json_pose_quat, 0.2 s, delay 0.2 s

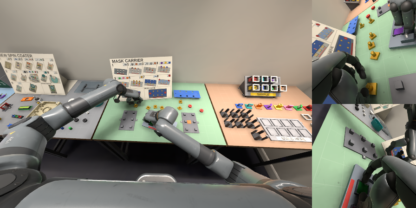R 449 39 14, 13 -5 -99, 49 87 2, 10, tips 17 28 108, 25 63 109, 6 45 64, -14 42 57. L 596 164 30, 1 1 -100, -39 92 0, 8, tips 17 -29 108, 25 -64 109, 6 -44 75, -13 -40 67. Base. Camera 125 2 618, 62 2 -78, 3 -100 0
{"right": {"position": [0.449, 0.039, 0.014], "rotation": [0.071, 0.255, 0.964, -0.006], "gripper": 0.010, "thumb": [0.017, 0.028, 0.108], "index": [0.025, 0.063, 0.109], "middle": [0.006, 0.045, 0.064], "ring": [-0.014, 0.042, 0.057]}, "left": {"position": [0.596, 0.164, 0.030], "rotation": [0.007, -0.201, 0.980, 0.001], "gripper": 0.008, "thumb": [0.017, -0.029, 0.108], "index": [0.025, -0.064, 0.109], "middle": [0.006, -0.044, 0.075], "ring": [-0.013, -0.040, 0.067]}, "base": [0.000, 0.000, 0.000]}

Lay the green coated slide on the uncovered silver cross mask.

{"right": {"gripper": 0.012, "thumb": [0.017, 0.026, 0.108], "index": [0.025, 0.065, 0.109], "ring": [-0.013, 0.042, 0.057]}, "left": {"position": [0.597, 0.164, 0.030], "thumb": [0.017, -0.030, 0.107]}}
